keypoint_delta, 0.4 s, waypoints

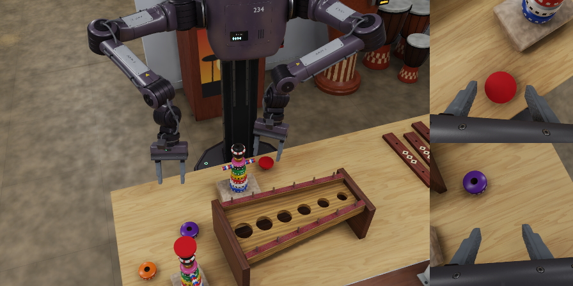R -183 981 836, -1 88 -47, -100 0 2, 60. L 133 1028 977, -15 92 -37, -93 0 37, 71. Base. Camera 1085, -3 70 71, 100 5 0

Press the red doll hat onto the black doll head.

R500500500 L499517495 B500500500
